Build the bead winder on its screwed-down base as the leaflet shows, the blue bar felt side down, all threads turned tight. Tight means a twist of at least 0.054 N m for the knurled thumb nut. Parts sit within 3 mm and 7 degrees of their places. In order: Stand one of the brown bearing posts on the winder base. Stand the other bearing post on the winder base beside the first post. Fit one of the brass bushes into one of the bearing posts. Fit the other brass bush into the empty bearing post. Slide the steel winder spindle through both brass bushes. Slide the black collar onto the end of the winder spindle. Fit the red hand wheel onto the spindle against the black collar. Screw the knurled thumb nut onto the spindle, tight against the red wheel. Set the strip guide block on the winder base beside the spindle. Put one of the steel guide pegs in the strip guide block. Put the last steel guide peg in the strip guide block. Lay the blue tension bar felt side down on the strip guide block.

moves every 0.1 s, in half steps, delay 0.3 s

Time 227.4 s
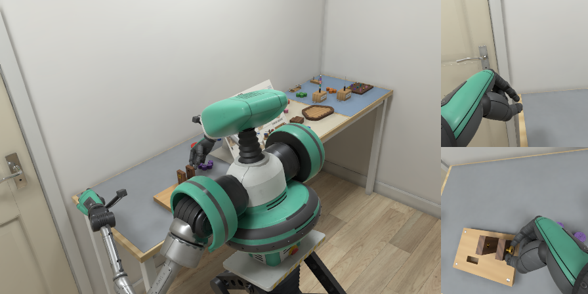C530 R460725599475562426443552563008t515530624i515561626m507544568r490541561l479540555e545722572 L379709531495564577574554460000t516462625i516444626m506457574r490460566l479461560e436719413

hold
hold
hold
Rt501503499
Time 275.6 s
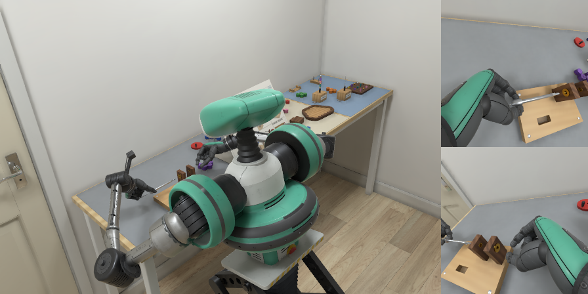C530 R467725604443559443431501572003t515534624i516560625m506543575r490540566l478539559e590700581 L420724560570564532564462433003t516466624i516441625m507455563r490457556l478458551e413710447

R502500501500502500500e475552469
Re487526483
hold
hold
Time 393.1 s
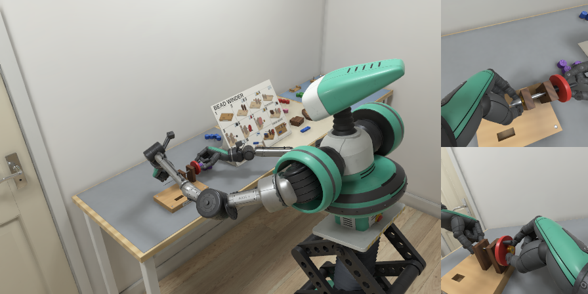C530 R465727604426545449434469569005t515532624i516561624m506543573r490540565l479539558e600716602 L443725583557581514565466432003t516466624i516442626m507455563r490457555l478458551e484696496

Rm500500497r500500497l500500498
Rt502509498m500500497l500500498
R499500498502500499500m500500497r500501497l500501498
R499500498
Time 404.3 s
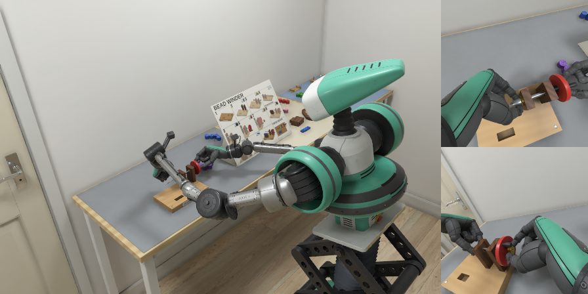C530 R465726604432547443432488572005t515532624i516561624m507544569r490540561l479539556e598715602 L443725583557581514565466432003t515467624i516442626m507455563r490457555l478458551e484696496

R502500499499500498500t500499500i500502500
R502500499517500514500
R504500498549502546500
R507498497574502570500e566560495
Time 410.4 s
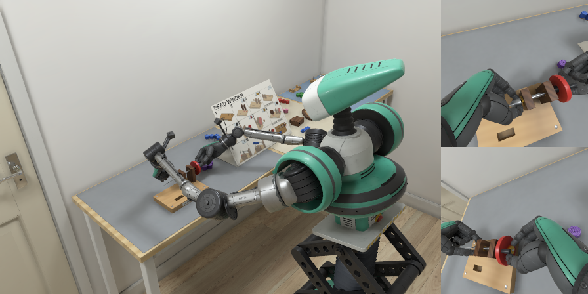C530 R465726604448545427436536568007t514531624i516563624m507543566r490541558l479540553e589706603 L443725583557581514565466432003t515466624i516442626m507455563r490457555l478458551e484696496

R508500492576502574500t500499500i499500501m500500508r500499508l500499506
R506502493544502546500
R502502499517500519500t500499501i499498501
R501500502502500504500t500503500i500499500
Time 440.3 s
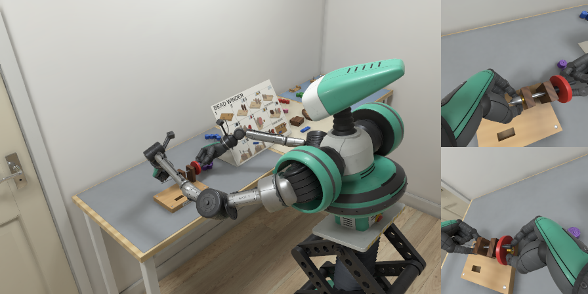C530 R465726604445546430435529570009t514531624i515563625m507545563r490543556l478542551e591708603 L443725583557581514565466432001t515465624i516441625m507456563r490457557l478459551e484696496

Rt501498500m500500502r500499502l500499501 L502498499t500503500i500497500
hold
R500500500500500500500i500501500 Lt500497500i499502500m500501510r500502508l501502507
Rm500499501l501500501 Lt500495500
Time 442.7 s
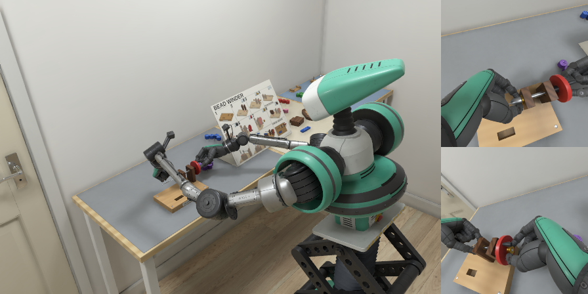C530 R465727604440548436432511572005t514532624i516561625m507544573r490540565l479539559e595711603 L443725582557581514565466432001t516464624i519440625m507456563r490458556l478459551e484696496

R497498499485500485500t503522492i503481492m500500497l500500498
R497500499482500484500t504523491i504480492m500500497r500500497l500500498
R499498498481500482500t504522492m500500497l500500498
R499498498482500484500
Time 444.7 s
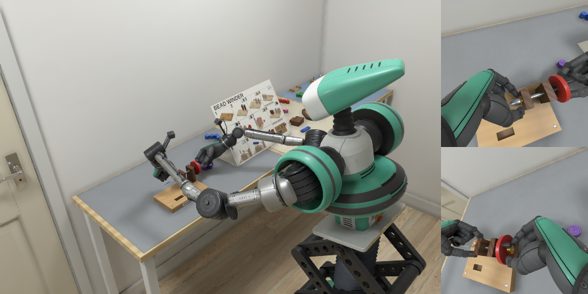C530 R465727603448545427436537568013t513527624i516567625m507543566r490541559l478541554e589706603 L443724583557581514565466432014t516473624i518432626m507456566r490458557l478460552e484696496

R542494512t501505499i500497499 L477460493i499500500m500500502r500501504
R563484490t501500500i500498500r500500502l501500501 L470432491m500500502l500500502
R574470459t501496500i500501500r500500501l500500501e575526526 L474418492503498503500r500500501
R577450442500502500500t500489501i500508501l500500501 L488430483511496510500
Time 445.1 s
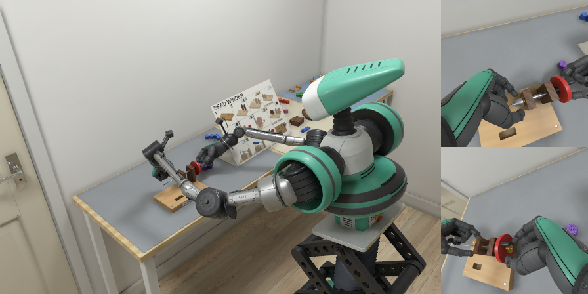C530 R468726604448545427437537568016t514526624i515570626m506543573r490540564l478539558e591707603 L441722582557581514565466432016t515475624i516431626m506456573r490460565l479461558e484695497

R577436447500504500500t500485500i500513500 L507460475519492518500
R580426474500508500500t500482500i500517500 L519486470525490522500e503552403
R588426501501514497500t500481500i500518500 L527498471528490523500
R592426521501520497500t500485500i500514500 L529502472528492523500
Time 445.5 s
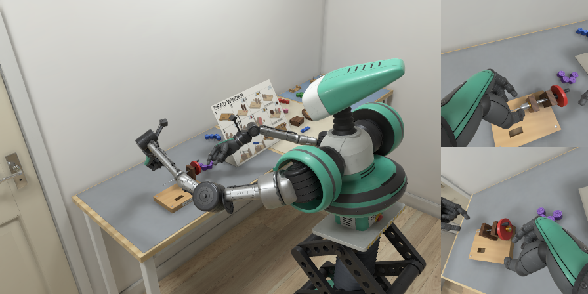C530 R482719597447545428438537569022t515521625i515573626m506544574r490540566l478539560e605712608 L437708580553583519567473431016t515475624i515431626m506457574r490460566l479461559e482689497

R592428525501520497500 L529502472527492521500
R591428528501520497500 L529502472527490521500
R592432530500522496500e567468528 L527504473528490523500
R594438535500522496500 L527504473528492523500
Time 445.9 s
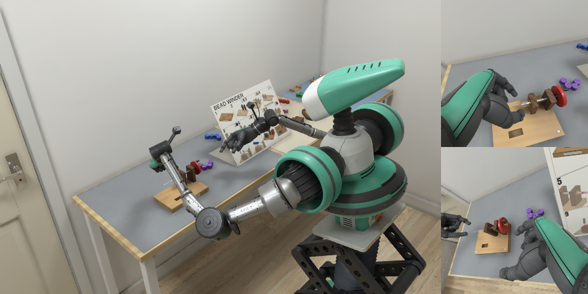C530 R500705598439546436447536577053t515501625i515593626m506544574r490540566l479539560e618711613 L442707574536585538575498434016t515475624i515431626m506457574r490460566l479461559e484700477

R596444541502524495500 L527504473525492522500
R595454548502524495500 L530504474525490522500
R596464554504524494500 L530504474528490523500
R595474561504524494500 L528506475528492523500
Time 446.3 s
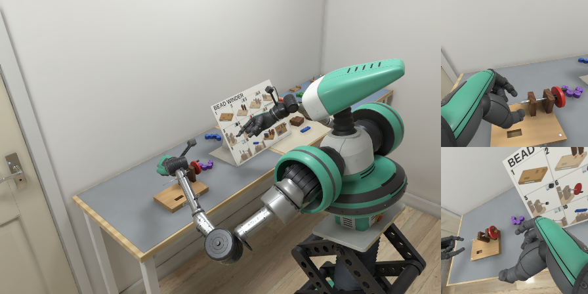C530 R519691605430548447461537584056t515498624i515595626m506544574r490540566l479539560e632706619 L447708569519580556578522441016t515475624i515431626m506457574r490460566l479461559e491706459

R593482568504526494500 L526506475524492520500
R591492574506526493500e606444482 L520506480518494516500
R589498574505526491500 L514504487512496512500
R587502573505524491500e585456465 L507502495507498506500
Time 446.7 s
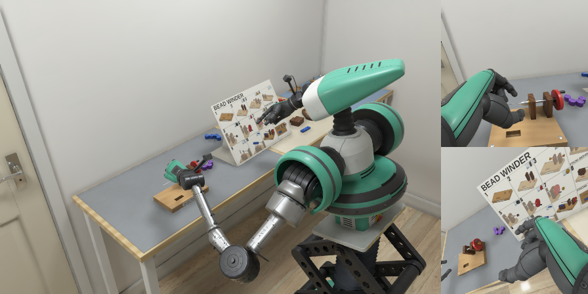C530 R538685617424552461478536591056t515498624i515595626m506544574r490540566l479539560e649699619 L452708564502570571576545453016t515475624i515431626m506457574r490460566l479461559e501711446

R583506575508524492500e557504460
R583514579508524492500
R584520581507526490500 L500502500
R582524582507526490500
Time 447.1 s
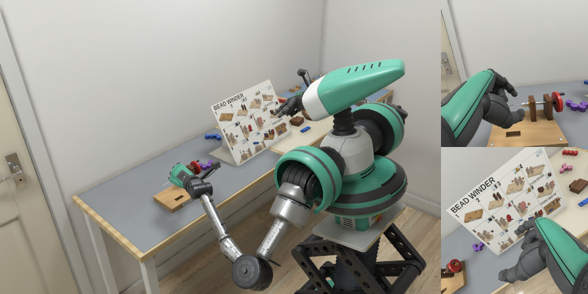C530 R556684632421557477496533594056t515498624i515595626m506544574r490540566l479539560e670688614 L454708562495564577573554459016t515475624i515431626m506457574r490460566l479461559e510717443

R580528583507526490500
R576532583509524490500
R572536584509524490500
R566542587509524490500e511516475
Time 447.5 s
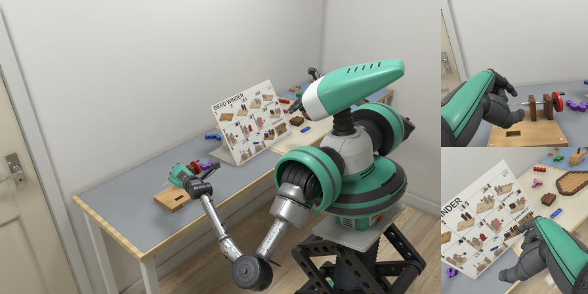C530 R573689649422562493514528595056t515498624i515595626m506544574r490540566l479539560e675697606 L454709562496564576574554459016t515475624i515431626m506457574r490460566l479461559e510717443

R562546586509522490500e509510481
R556552587509522490500e508506488
R550556589509522492500e502504495
R543560588509520492500
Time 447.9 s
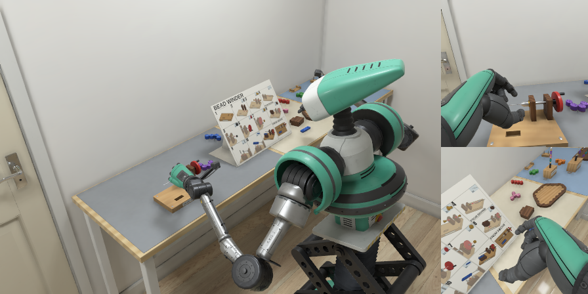C530 R587696666427568509531521593056t515498624i515595626m506544574r490540566l479539560e677703600 L454708562496564576574554459016t515475624i515431626m506457574r490460566l479461559e510717443

R537564589509520490500
R534568588509520490500
R532566588509518492500
R531566587509518492500
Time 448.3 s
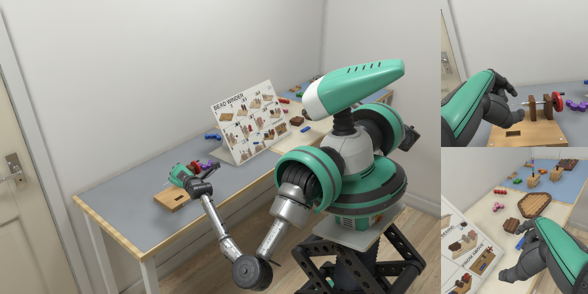C530 R597708685434571523544513589056t515498624i515595626m506544574r490540566l479539560e678704598 L454709562496564576574554459016t515475624i515431626m506457574r490460566l479461559e510717443

R530564583508518492500e474500525
R523552567506514493500e475502522
R516538546505510496500e478506514
R508520523503506497500
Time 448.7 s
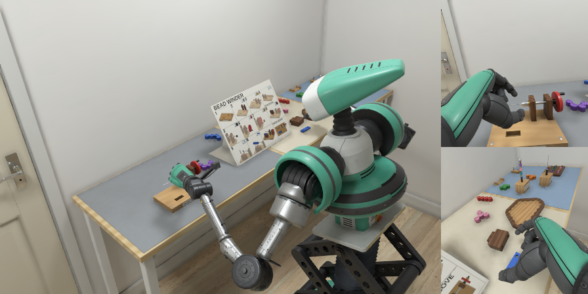C530 R604722703442574535555504583056t515498624i515595626m506544574r490540566l479539560e675703602 L454709562496564576574554459016t515475624i515431626m506457574r490460566l479461559e510717443

R501506508
hold
hold
R482518519500502500500
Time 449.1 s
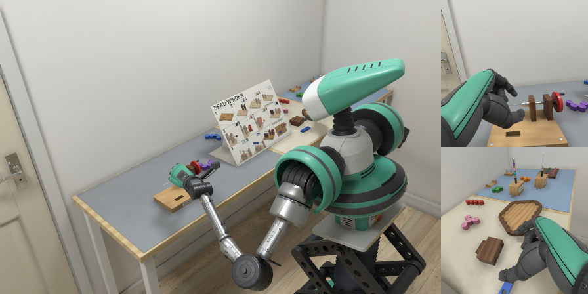C530 R608728712447575540560500580056t515498624i515595626m506544574r490540566l479539560e671704605 L454708562496564576574554459016t515475624i515431626m506457574r490460566l479461559e510717443

R463534536499502498500
R454546544499502498500
R455546542499502498500
R465540529
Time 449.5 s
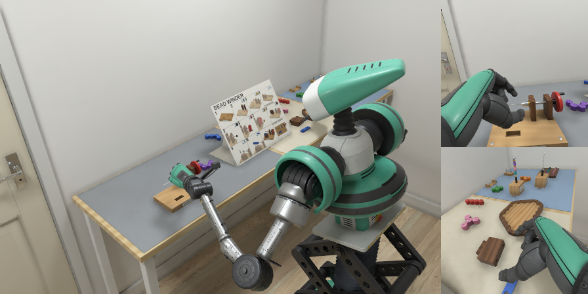C530 R605730714447575540561500579056t515498624i515595626m506544574r490540566l479539560e669704606 L454708562496564576574554459016t515475624i515431626m506457574r490460566l479461559e510717443

R478528514
R493516505
hold
R500500500
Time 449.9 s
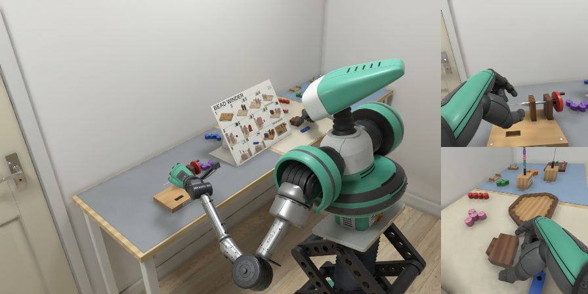C530 R597739721449576540562500579056t515498624i515595626m506544574r490540566l479539560e656709611 L454709562496564576574554459016t515475624i515431626m506457574r490460566l479461559e510717443

hold
Rt500503500i500499500
Rt500505500i500496500
hold
Rt500504500i500497500
Rt500504500i500497500
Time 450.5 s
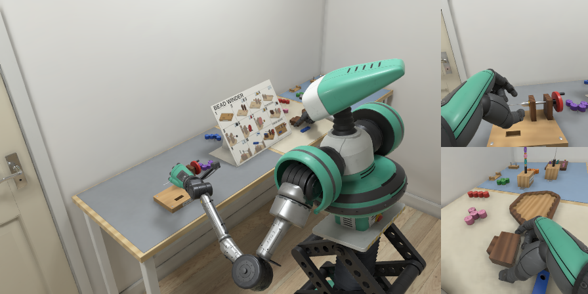C530 R597740722449576540562500579054t515500624i515594626m506544574r490540566l479539560e654710611 L454709562496564576574554459016t515475624i515431626m506457574r490460566l479461559e510717443

Rt500504500i500497500
Rt500504500i500497500
Rt500504500i500497500
Rt500504500i500497500
Rt500504500i500497500
Rt500499500i500496500
Rt500503500i500497500l500500499
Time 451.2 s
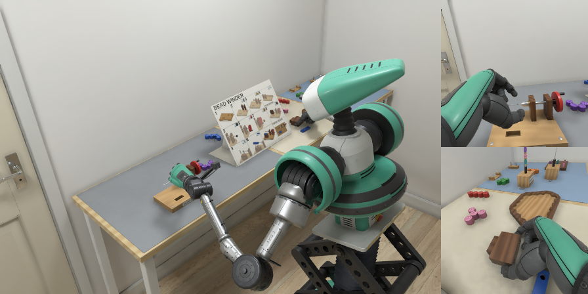C530 R597740722449576540562500579042t515508624i515587626m506544574r490540566l479539560e654710611 L454709562496564576574554459016t515475624i515431626m506457574r490460566l479461559e510717443

Rt500508500i500492500m500500497r500500498l500500498
Rt501514499i501489499r500500497l501500497
Rm500500497
Rt501514499i501487499m500500497r500500497l501501497
Rm500500497r500500497
Rm500500497l501500498
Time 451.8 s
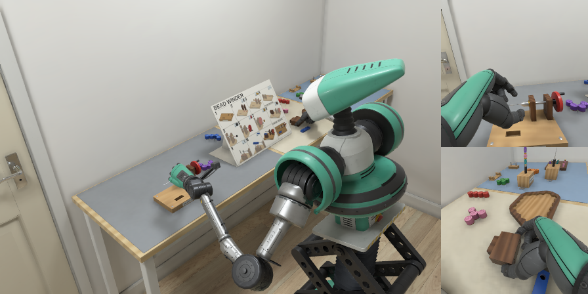C530 R597740722449576540562500579039t515510625i515585626m506544572r490540564l479539558e654710611 L454709562496564576574554459016t515475624i515431626m506457574r490460566l479461559e510717443

Rm500500497r500500497l500500498
R500496500
R500474500m500500497r499500497l500500498
R499446498501500497500
R494418485505496496500m500500497r500501498l500501498
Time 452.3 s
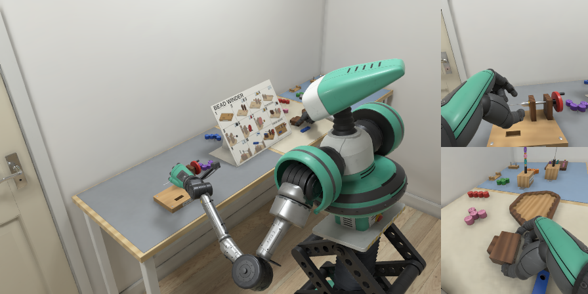C530 R597740722449576540562500579039t515511624i515585625m506544567r491540560l479540554e654710611 L454709562496564576574554459016t515475624i515431626m506457574r490460566l479461559e510717443

R485404470508490492500e531472506
R474406450512482488500e544470500
R464416433515476485500m500501499r499502499l500501499e548470494
R460422424517472484500
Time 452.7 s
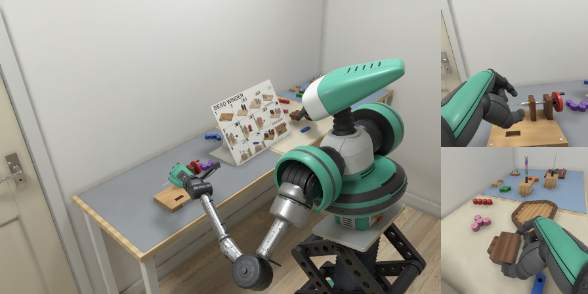C530 R596728720450576541560497580039t515511625i515585625m506544564r490540557l479540552e655708612 L454709562496564576574554459016t515475624i515431626m506457574r490460566l479461559e510717443

R459422422519472483500
R459424422519472483500
R459424422519472483500
R457426423518472481500e525458502
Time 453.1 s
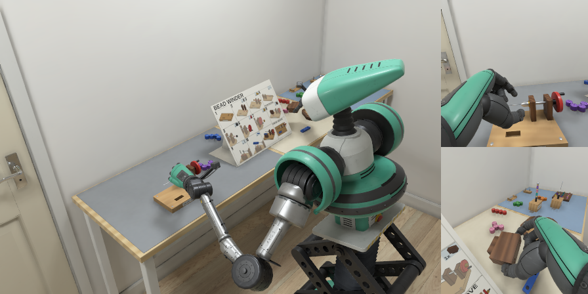C530 R589711707451577541545482587039t515511625i515585625m506545563r490542556l478541551e664701612 L454708562496564576574554459016t515475624i515431626m506457574r490460566l479461559e510717443

R457428421520472480500e519458505
R455432422520472480500e514462507
R455438422521470482500e508468508
R453442422521470482500e503474507
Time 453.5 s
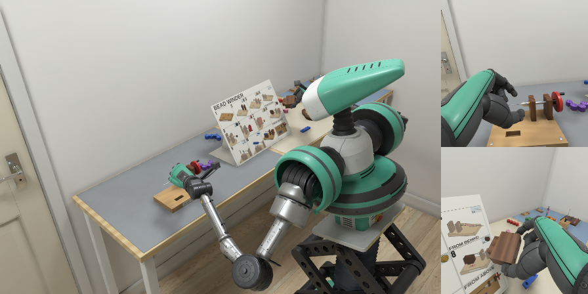C530 R580696691453577543525465590039t515511625i515585625m506545563r490542556l478542551e670694611 L454708562496564576574554459016t515475624i515431626m506457574r490460566l479461559e510717443

R453446422521470482500e498476510
R452452425518472481500
R451458428518472481500
R449460428521472482500
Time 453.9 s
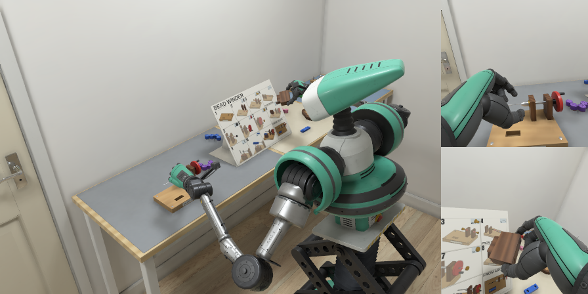C530 R571683675455577545501450587039t515511625i515585625m506545563r490542556l478542551e672688613 L454709562496564576574554459016t515475624i515431626m506457574r490460566l479461559e510717443

R451466428521472482500
R450470426521470482500
R449474428519470483500
R447478429519472483500
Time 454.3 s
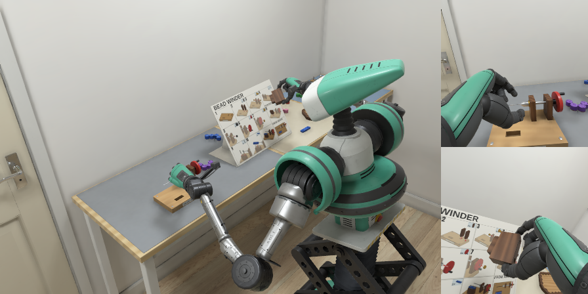C530 R561675660457577547477440577039t515511625i515585625m506545563r490542556l478542551e668687616 L454709562496564576574554459016t515475624i515431626m506457574r490460566l479461559e510717443

R448482431519472483500
R448486431521472482500
R446488432521472482500
R446490432521472482500
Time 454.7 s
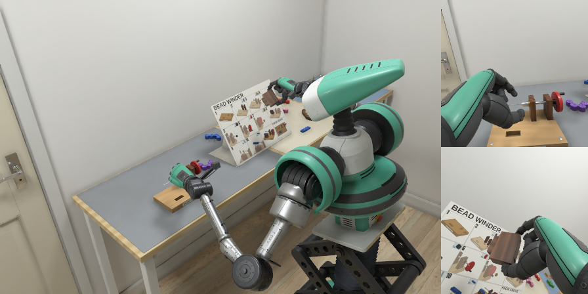C530 R550670645457576548454435561039t515511625i515585625m506545563r490542556l478542551e658690620 L454709562496564576574554459016t515475624i515431626m506457574r490460566l479461559e510717443

R446494432519472483500
R445498435518472481500
R445502435518472481500
R445504435521470482500
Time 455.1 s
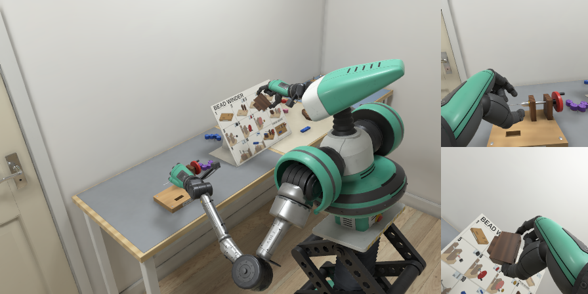C530 R539668631457575551435436540039t515511625i515585625m506545563r490542556l478542551e645691624 L454709562496564576574554459016t515475624i515431626m506457574r490460566l479461559e510717443

R443508435521470482500
R443514435519472483500e444490501
R441518436519472483500
R441522436519472483500
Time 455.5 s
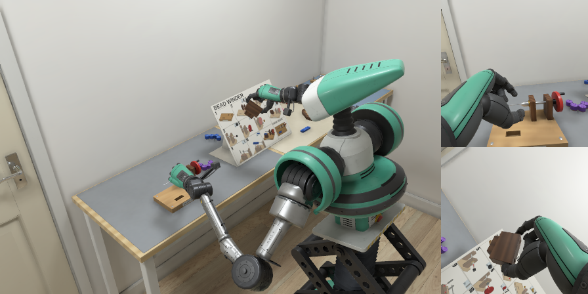C530 R527668618457573553420442517039t515511625i515585625m506545563r490542556l478542551e632691625 L454709562496564576574554459016t515475624i515431626m506457574r490460566l479461559e510717443

R440528439519472483500
R439534440519472483500
R439538440521470482500
R439542440520470480500
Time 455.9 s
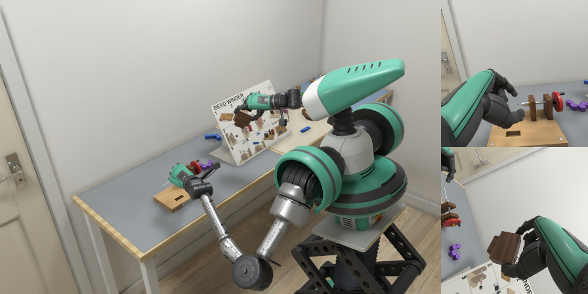C530 R515673605456572554412452493039t515511625i515585625m506545563r490542556l478542551e619689625 L454709562496564576574554459016t515475624i515431626m506457574r490460566l479461559e510717443

R438546442519472483500
R436552443519472483500
R436556443519472483500
R436558443519472483500
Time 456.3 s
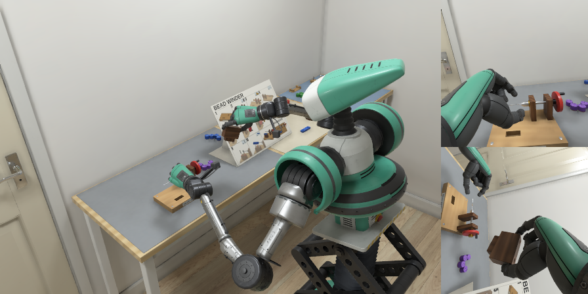C530 R502681593455570555411468469039t515511625i515585625m506545563r490542556l478542551e607689622 L454709562496564576574554459016t515475624i515431626m506457574r490460566l479461559e510717443

R436560443519472483500
R435560446519470483500e445488469
R438558449519472483500
R451546458514478487500
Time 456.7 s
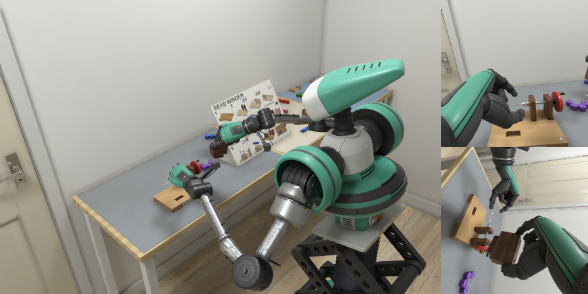C530 R488693581453568556416485448039t515511625i515585625m506545563r490542556l478542551e595688617 L454709562496564576574554459016t515475624i515431626m506457574r490460566l479461559e510717443

R467530471509486492500
R485516487505492496500
R496504495
hold
